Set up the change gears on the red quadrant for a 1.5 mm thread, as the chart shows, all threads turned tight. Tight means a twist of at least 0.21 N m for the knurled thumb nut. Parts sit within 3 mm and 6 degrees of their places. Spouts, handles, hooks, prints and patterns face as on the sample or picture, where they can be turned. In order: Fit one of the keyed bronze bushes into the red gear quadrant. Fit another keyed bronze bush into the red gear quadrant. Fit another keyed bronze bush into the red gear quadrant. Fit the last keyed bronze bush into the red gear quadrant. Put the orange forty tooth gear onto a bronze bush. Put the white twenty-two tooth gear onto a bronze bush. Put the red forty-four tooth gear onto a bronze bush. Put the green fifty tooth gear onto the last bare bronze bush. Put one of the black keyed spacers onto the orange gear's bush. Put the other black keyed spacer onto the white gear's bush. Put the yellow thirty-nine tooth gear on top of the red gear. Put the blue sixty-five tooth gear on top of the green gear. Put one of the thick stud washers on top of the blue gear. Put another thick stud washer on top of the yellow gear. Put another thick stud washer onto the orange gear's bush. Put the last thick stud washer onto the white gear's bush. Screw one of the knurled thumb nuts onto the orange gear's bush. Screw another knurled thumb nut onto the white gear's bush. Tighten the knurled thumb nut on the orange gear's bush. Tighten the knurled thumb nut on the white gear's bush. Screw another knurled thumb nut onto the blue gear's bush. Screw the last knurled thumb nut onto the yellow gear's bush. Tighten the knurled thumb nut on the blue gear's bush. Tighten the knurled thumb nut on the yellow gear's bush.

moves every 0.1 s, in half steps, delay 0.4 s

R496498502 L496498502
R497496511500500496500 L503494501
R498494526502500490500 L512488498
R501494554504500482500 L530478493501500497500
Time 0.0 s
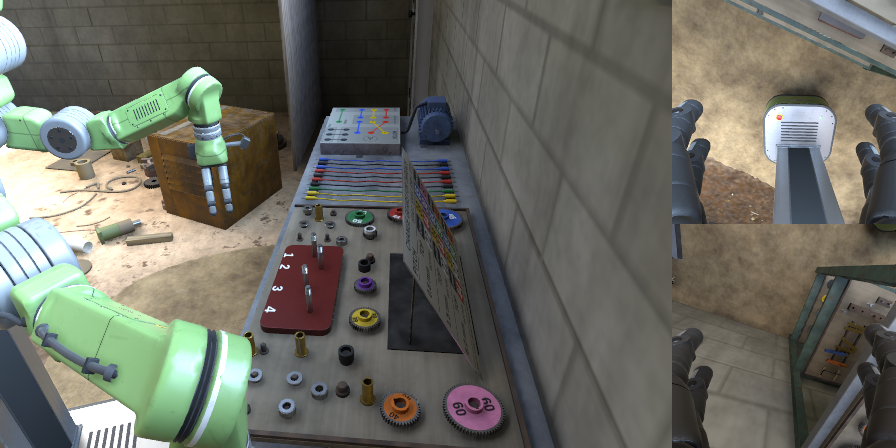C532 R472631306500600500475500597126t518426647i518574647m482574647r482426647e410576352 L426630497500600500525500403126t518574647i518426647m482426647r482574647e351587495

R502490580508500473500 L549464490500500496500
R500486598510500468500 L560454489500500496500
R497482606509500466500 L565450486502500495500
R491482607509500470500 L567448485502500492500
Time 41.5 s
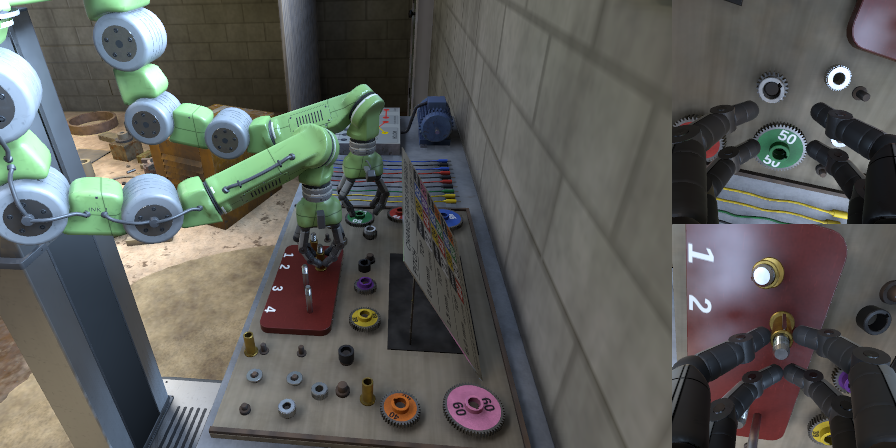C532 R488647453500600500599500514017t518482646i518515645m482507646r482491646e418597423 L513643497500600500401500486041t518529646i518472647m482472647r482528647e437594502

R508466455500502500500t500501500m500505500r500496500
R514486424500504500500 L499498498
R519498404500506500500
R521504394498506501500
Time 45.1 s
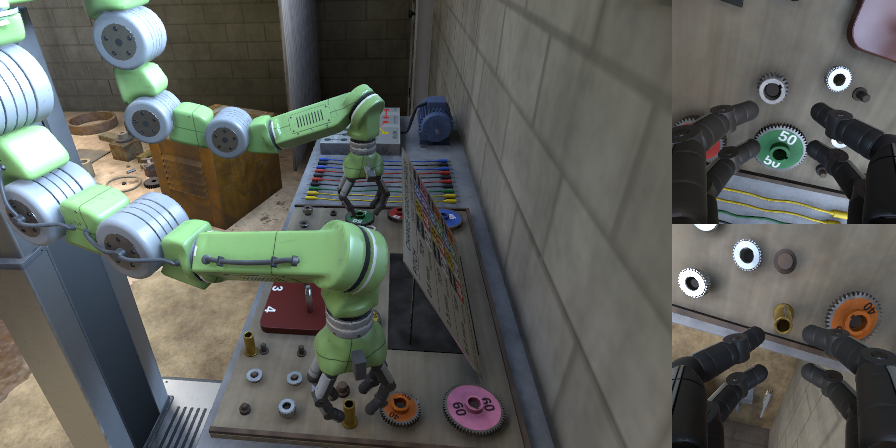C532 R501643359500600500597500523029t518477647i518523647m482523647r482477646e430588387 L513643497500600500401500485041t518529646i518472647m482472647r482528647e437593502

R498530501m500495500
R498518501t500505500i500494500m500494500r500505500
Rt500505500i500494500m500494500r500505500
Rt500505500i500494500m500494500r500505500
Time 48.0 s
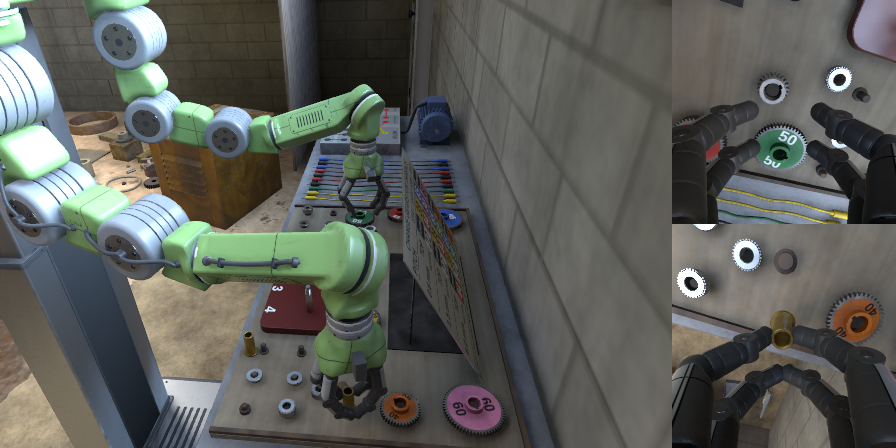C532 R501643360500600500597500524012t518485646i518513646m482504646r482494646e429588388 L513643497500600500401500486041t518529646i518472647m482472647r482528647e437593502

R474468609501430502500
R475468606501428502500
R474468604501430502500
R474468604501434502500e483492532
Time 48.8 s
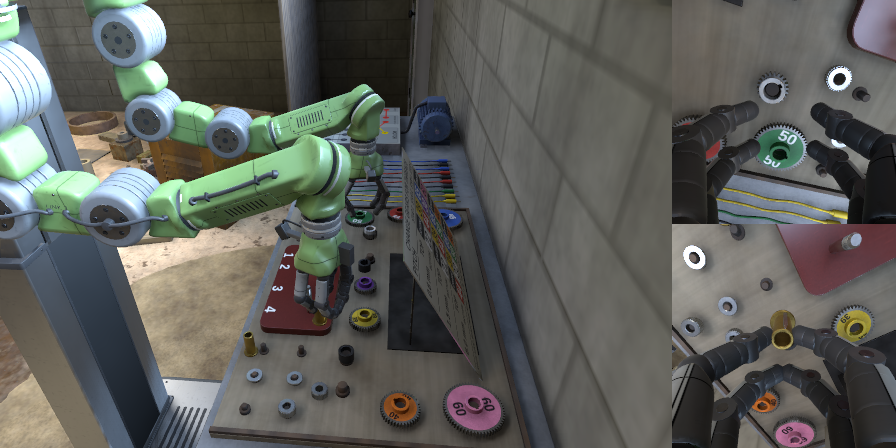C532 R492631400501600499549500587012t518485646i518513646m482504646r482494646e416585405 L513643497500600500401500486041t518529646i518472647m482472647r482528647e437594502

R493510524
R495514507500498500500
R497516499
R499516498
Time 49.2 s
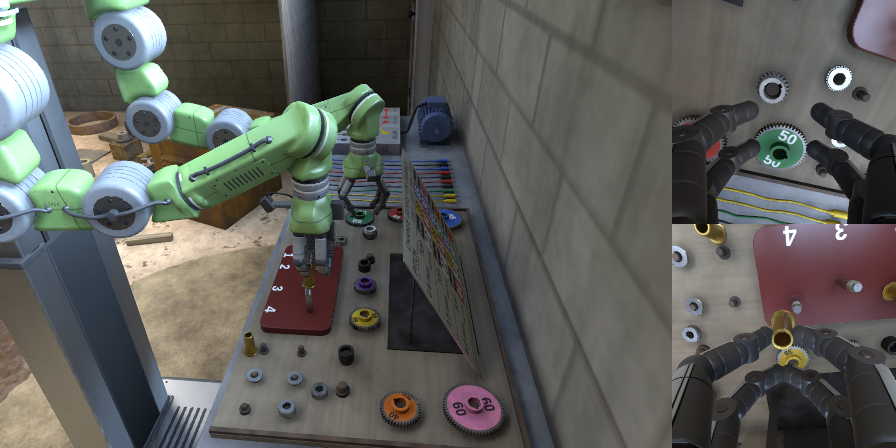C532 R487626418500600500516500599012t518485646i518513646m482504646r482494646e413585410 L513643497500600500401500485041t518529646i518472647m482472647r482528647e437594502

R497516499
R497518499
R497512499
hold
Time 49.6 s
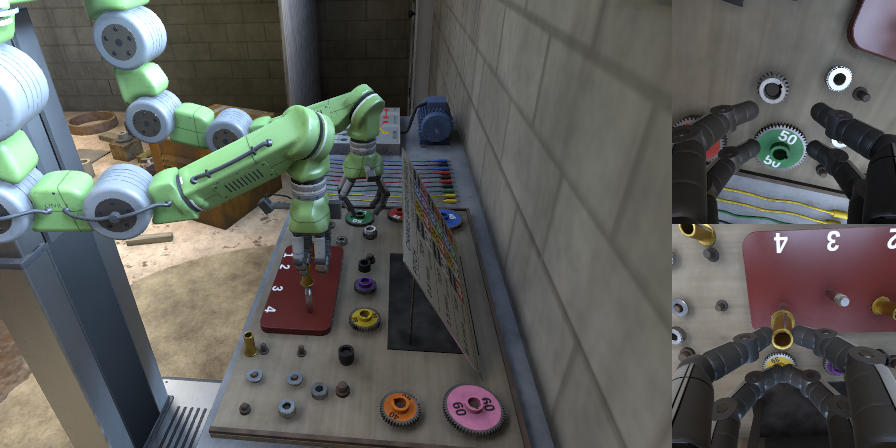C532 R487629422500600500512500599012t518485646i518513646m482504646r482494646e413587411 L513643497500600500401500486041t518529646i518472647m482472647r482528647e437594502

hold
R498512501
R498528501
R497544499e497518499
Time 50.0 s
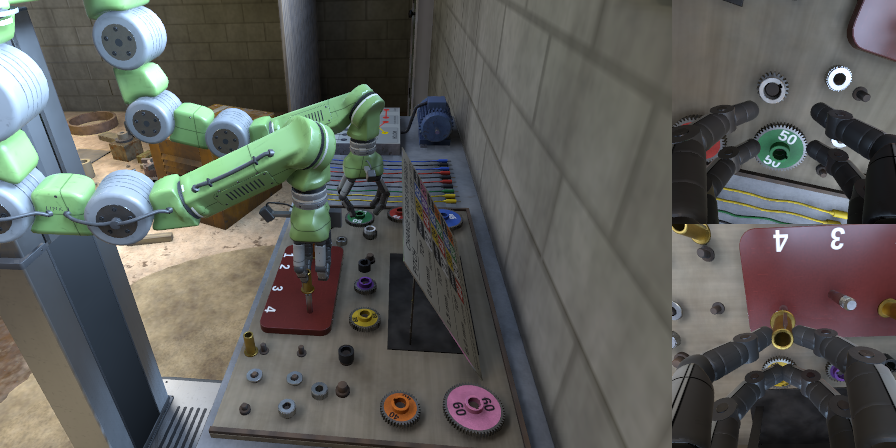C532 R487633421500600500513500599012t518485646i518513646m482504646r482494646e412590411 L513643497500600500401500486041t518529646i518472647m482472647r482528647e437594502

R497550499
R497546499
R497534499t500512495i500483492m500484491r500516492
R497520499t500504499i500494498m500494498r500506498
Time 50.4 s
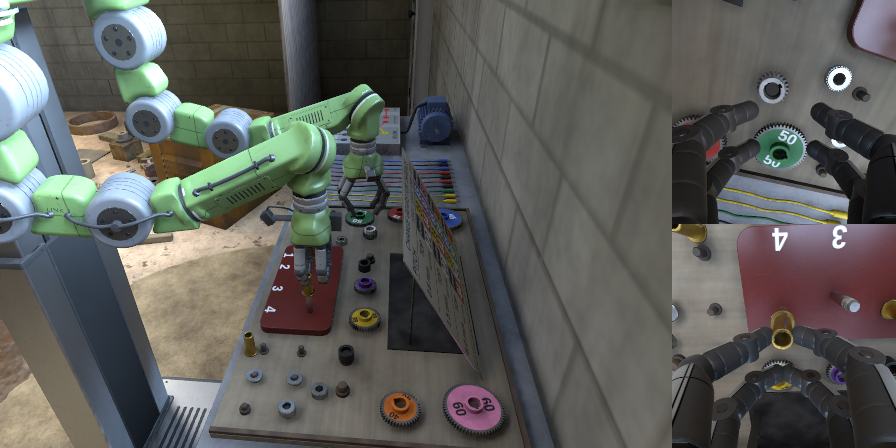C532 R487636422500600500512500599012t518485646i518513646m482504646r482494646e412591411 L513643497500600500401500486041t518529646i518472647m482472647r482528647e437594502

Rt500499500i500501500m500501500r500499500
R498500501t500499500i500501500m500501500r500499500
Rt500498500i500501500m500502500r500498500
Rt500498500i500502500r500498500
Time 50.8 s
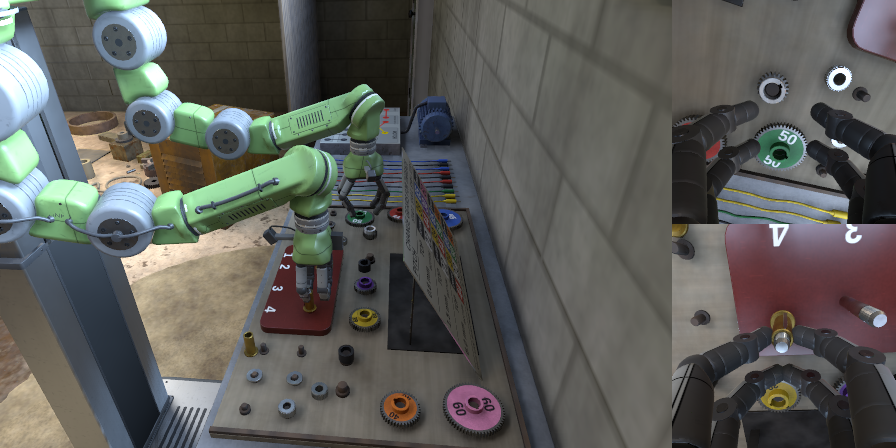C532 R487646421500600500513500599012t518485646i518513646m482504646r482494646e411596411 L513643497500600500401500486041t518529646i518472647m482472647r482528647e437594502

R497496499t500494500i500506500m500507500r500493500
R497482499t500493500i500506500m500514500r500489500
R497464499t500499500i500501500m500509500r500493500
R494454497t500496500i500504500m500511500r500491500
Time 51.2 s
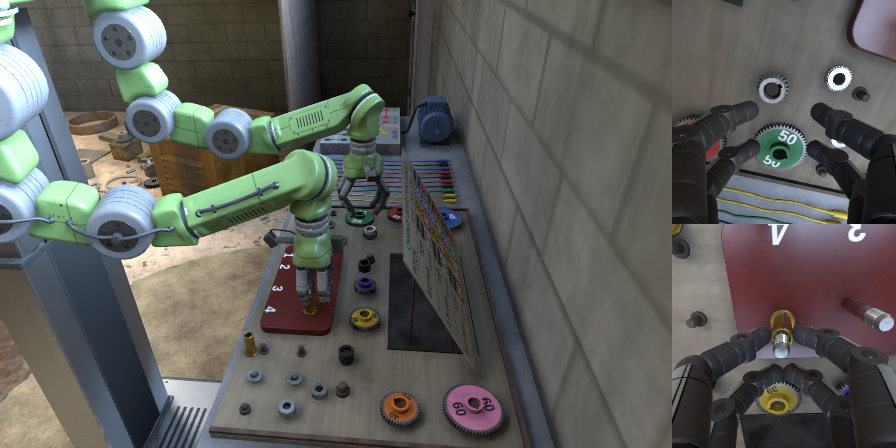C532 R487647422500600500512500599016t518483647i518515647m482506647r482491646e411596411 L513643497500600500401500486041t518529646i518472647m482472647r482528647e437594502

R488452490500506500500t500499500i500503500
R467466472500518500500t500499500
R442486454500530500500
R424500438500544500500t500501500
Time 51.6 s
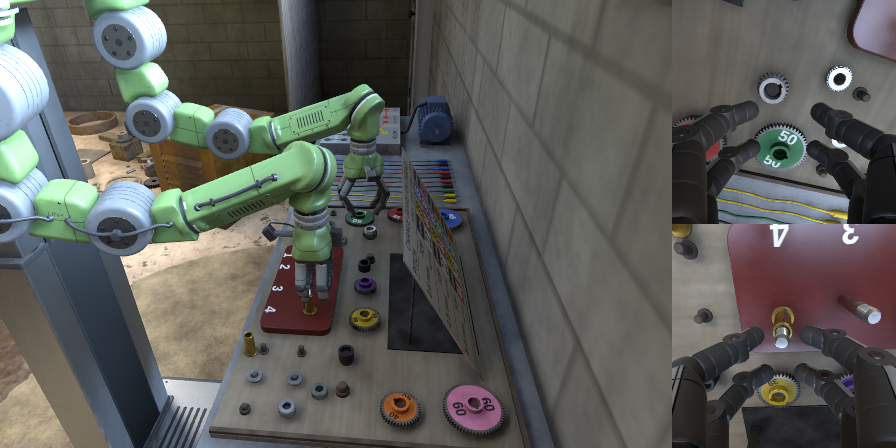C532 R487642421500600500513500599026t518478647i518520647m482517647r482482646e411595411 L513643497500600500401500486041t518529646i518472647m482472647r482528647e437594502

R418508430501556502500t500501500
R420520429501556502500
R425530436499550503500
R445530452499536503500
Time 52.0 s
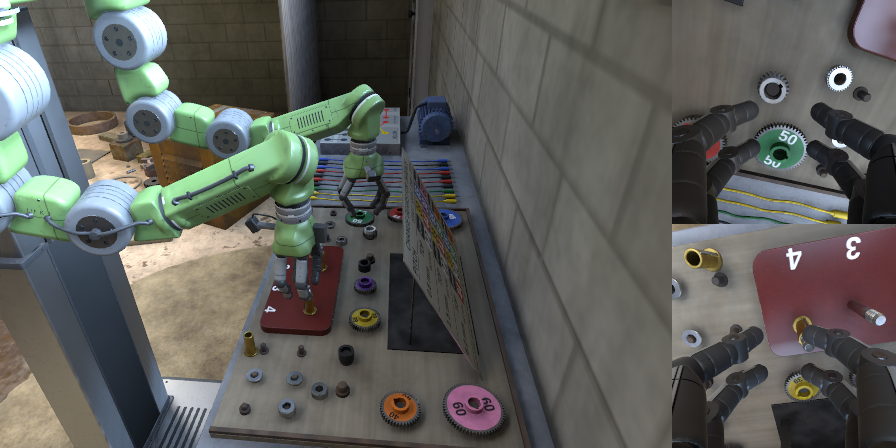C532 R478636414501600500528500596030t518476647i518523647m482523647r482477646e405593409 L513643497500600500401500486041t518529646i518472647m482472647r482528647e437594502

R465526469498522501500
R484514483
hold
R497500499
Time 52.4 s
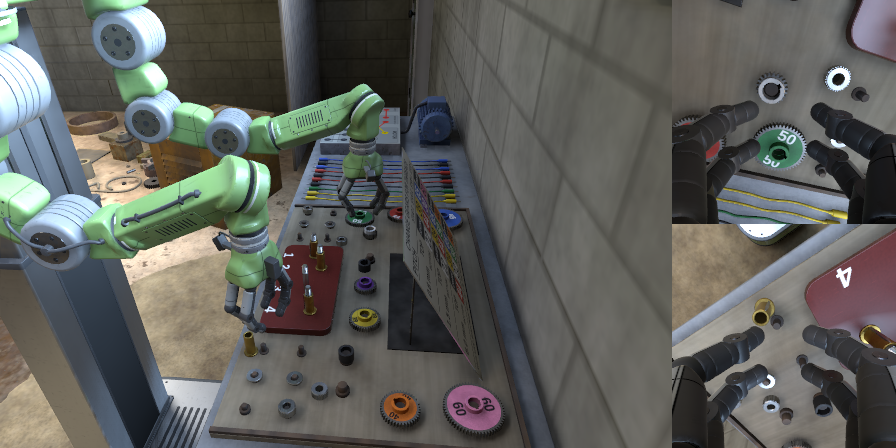C532 R462641400501600501562499578030t518477647i518523647m482523647r482477646e389597406 L513643497500600500401500485041t518529646i518472647m482472647r482528647e437594502

hold
R496502502
R498514501e500500500
R498528501t500503500i500497500m500497500r500502500
R497534499t500505500i500495500m500495500r500504500
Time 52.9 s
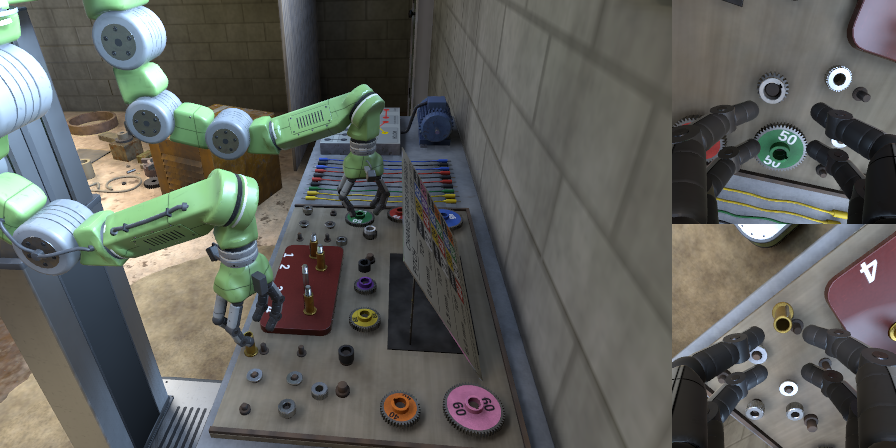C532 R460643397501600500567500574030t518477647i518523647m482523647r482477646e385600407 L513643497500600500401500486041t518529646i518472647m482472647r482528647e437594502

R497530499t500505500i500495500
R499518498t500505500i500495500m500495500r500504500
Rt500505500i500495500m500495500r500504500
R498500501t500505500i500495500m500495500r500504500
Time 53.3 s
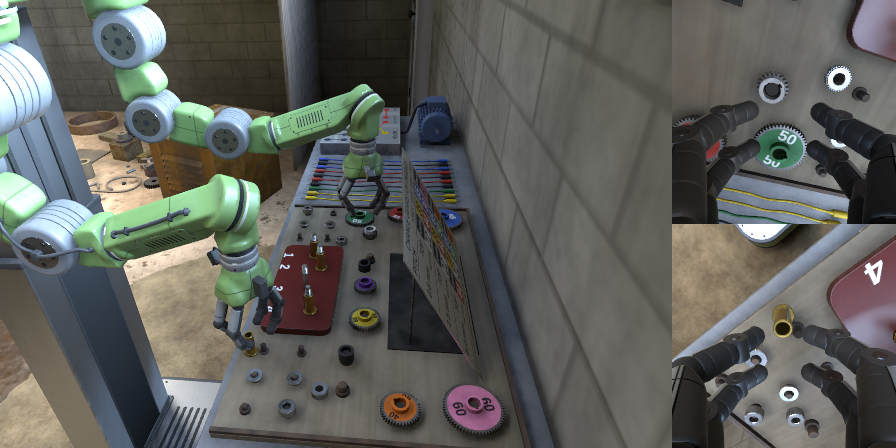C532 R459646397500600500567500574029t518478647i518523647m482522647r482477646e384600407 L513643497500600500401500486041t518529646i518472647m482472647r482528647e437594502

Rt500501500i500495500m500495500r500504500
Ri500499499m500495500r500504500
Rt500499499i500500499m500495500r500504500
Rm500495500r500504500
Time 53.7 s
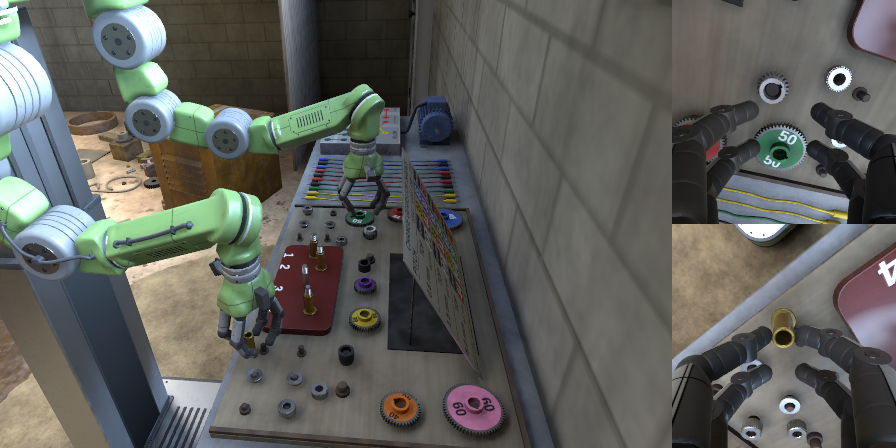C532 R460651397500600500567500574017t518484647i518517647m482516647r482482646e384602407 L513643497500600500401500486041t518529646i518472647m482472647r482528647e437594502

Rm500495500r500504500
Rm500495500r500504500
Rr500504500
Rr500505500
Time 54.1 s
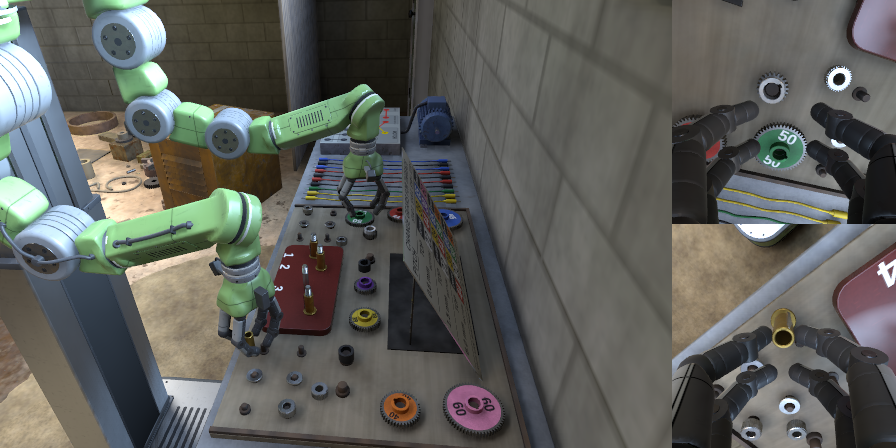C532 R459651397500600500567500574016t518484647i518516647m482511647r482487646e384602407 L513643497500600500401500486041t518529646i518472647m482472647r482528647e437594502

Rr500505500
Rt500503499i500495498m500494497r500504498
R498496501t500509497i500486495m500486493r500512494
R498484501t500515494i500478490m500477487r500520488
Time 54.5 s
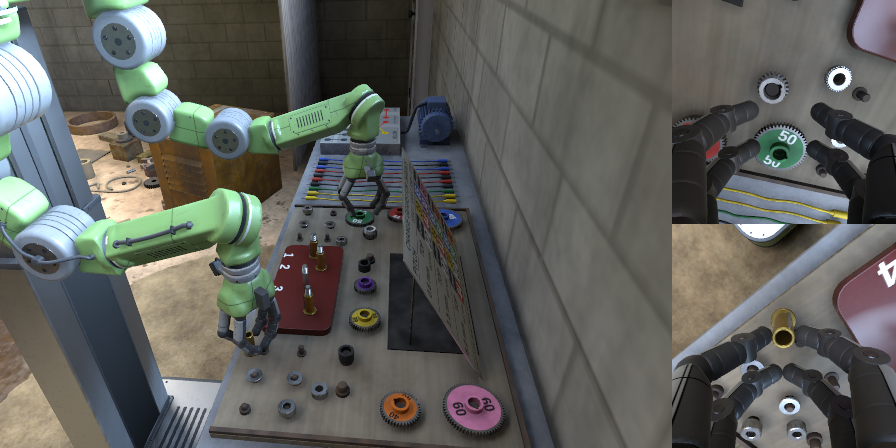C532 R459651397500600500567500574017t518484646i518517647m482506647r482491647e384602407 L513643497500600500401500486041t518529646i518472647m482472647r482528647e437594502

R497472499t500516493i500478490m500476487r500522488
R497466499
R498466501
R498478501
hold
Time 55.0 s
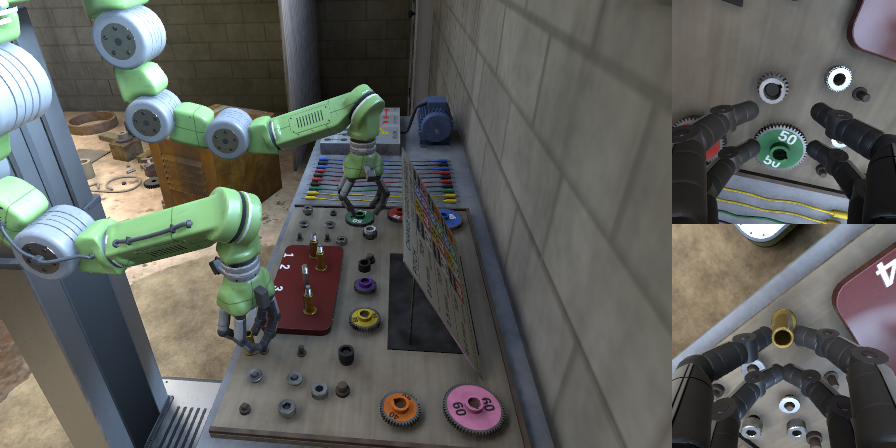C532 R459650397500600500567500574013t518485646i518514646m482504646r482493646e384602407 L513643497500600500401500486041t518529646i518472647m482472647r482528647e437594502

hold
R508492514500498500500
R516484530500492500500
R533472553500484500500
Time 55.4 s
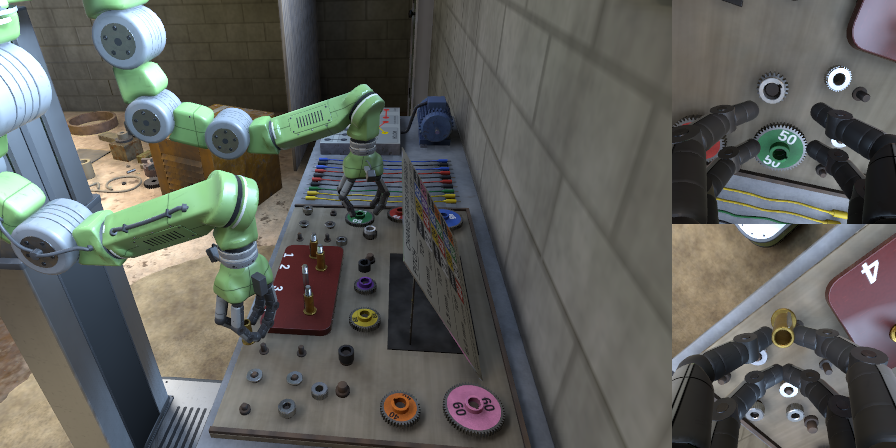C532 R459644397501600500567500574012t518486646i518514646m482503646r482493646e384599407 L513643497500600500401500486041t518529646i518472647m482472647r482528647e437594502

R543464572500476500500
R550458582500468500500
R551458584503462501500
R551458584502462499500
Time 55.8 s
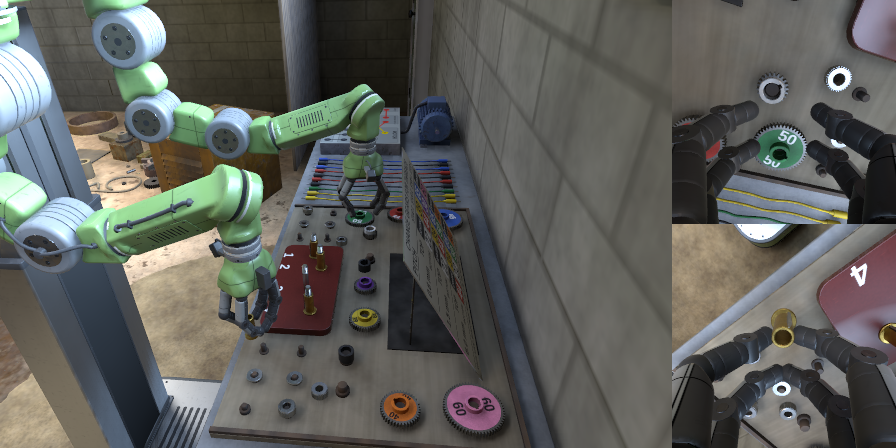C532 R461642400500600500565500576012t518486646i518514646m482503646r482493646e386598407 L513643497500600500401500486041t518529646i518472647m482472647r482528647e437594502

R549460583502464499500
R544464574502470499500
R539472565502476499500
R530486548502484499500
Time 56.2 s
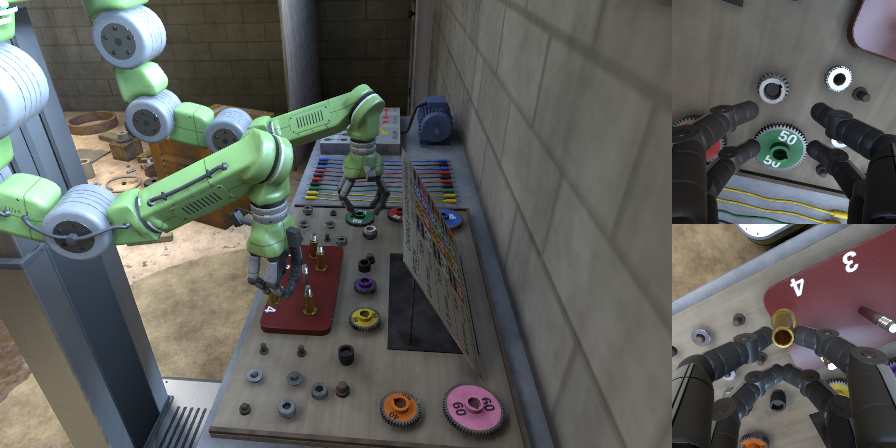C532 R472634417500600500546501589012t518486646i518514646m482503646r482493646e398593409 L513643497500600500401500486041t518529646i518472647m482472647r482528647e437594502

R519500531502490499500
R508510514
R500512504t500510496i500486495m500484492r500515493
R497514499t500506498i500491497m500490495r500509496
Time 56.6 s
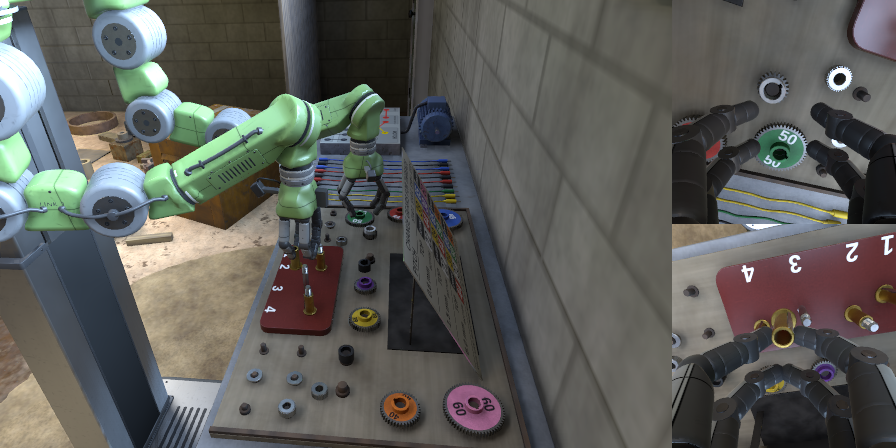C532 R482627433499600500525501597012t518486646i518514646m482503646r482493646e411587415 L513643497500600500401500486041t518529646i518472647m482472647r482528647e437594502

R496514497
R497516499
R497518499
R499512498
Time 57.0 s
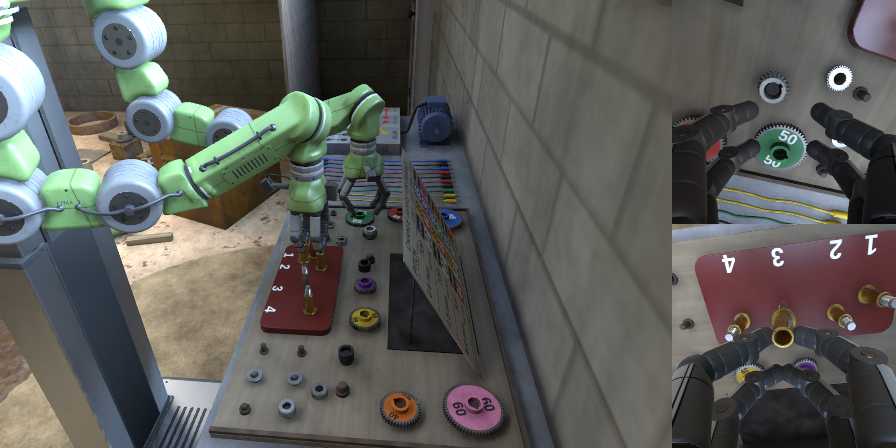C532 R485628438499600500521500598012t518486646i518514646m482504646r482493646e414588417 L513643497500600500401500486041t518529646i518472647m482472647r482528647e437594502

hold
hold
hold
R496512500 L504508498500506500500
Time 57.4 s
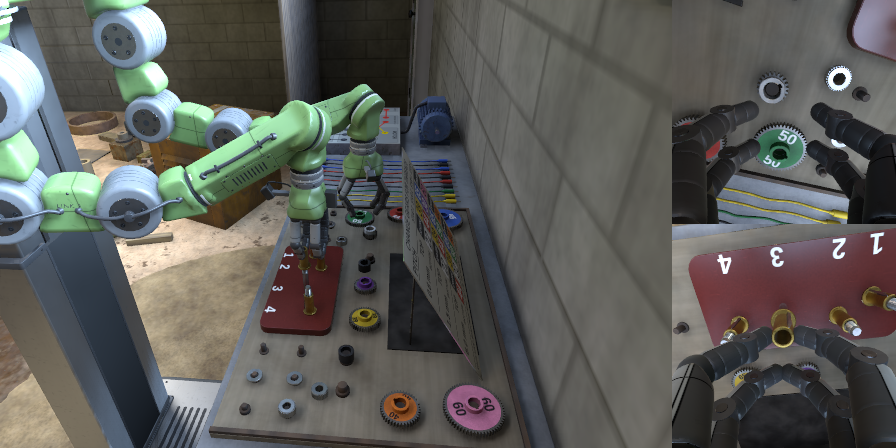C532 R485632438500600500521500598013t518485646i518514646m482504646r482492646e413590416 L513643497500600500401500486041t518529646i518472647m482472647r482528647e437594502

R497528499 L512516498500510500500
R498544501 L516520496500512500500
R500550500 L516518496499510498500
R499544498 L508512498499506498500
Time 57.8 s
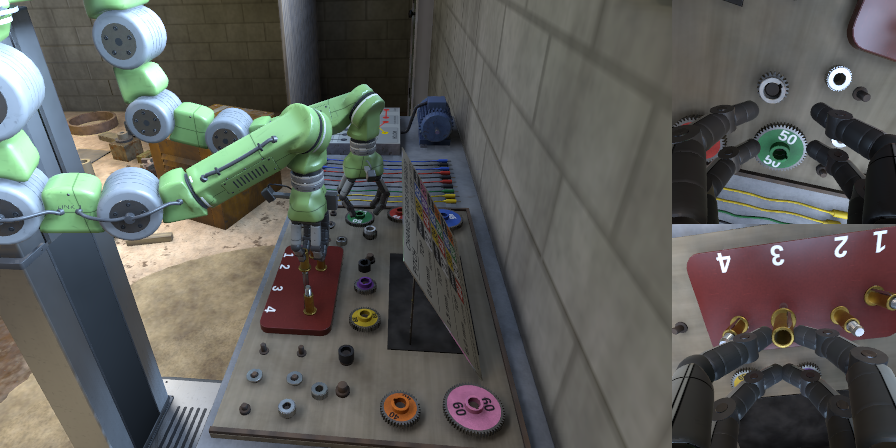C532 R485633437500600500521500598013t518485646i518514646m482504646r482492646e413591416 L513643497500600500401500486041t518529646i518472647m482472647r482528647e437594502

R497534499t500505498i500493498m500492496r500508497
R496520500t500502499i500498499m500497499r500503499
R497508499499500498500t500499500i500501500m500501500r500499500 L497496499
Rt500499500i500501500m500501500r500499500
